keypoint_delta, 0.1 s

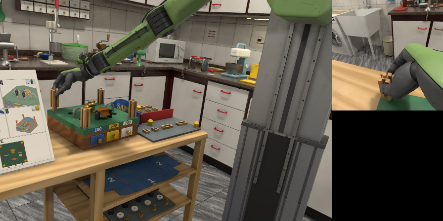R -407 272 1009, -44 78 -44, -75 -5 66, 5, tips 16 34 124, 15 63 125, 7 44 63, -10 43 56. Base. Camera 1225, 3 28 96, 99 -12 0

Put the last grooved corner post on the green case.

R500502500497500504504501497t501526489i506472487m500500500r500500500 B500500500
